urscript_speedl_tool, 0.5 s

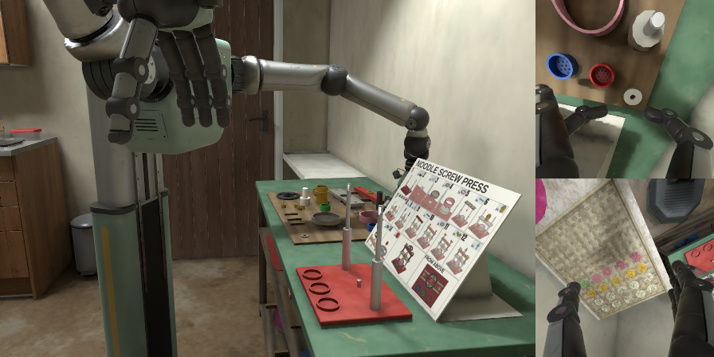R -97 29 401, 0 100 0, 33 0 94, 126, tips 0 -75 145, 23 74 147, 0 74 147, -23 74 147. L 457 403 1228, -1 100 0, 96 1 29, 46, tips 0 34 131, 23 -100 132, 0 -29 130, -23 -100 132. Base. Camera 469, 0 22 98, 100 1 0

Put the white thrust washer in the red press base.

speedl(in_tool([0.000, -0.001, 0.000, 0.00, 0.00, 0.00]), a=5) # right
rq_move(0) # right
set_thumb([0.000, 0.000, 0.000]) # right
set_index([0.000, 0.000, 0.000]) # right
set_middle([0.000, 0.000, 0.000]) # right
set_ring([0.000, 0.000, 0.000]) # right
speedl(in_tool([-0.019, 0.030, 0.024, 0.00, 0.00, 0.00]), a=5) # left
rq_move(162) # left
set_thumb([0.000, -0.001, -0.003]) # left
set_index([0.000, 0.001, -0.001]) # left
set_middle([0.000, -0.005, -0.001]) # left
set_ring([0.000, 0.001, -0.001]) # left
set_base([0.000, 0.000, 0.000])
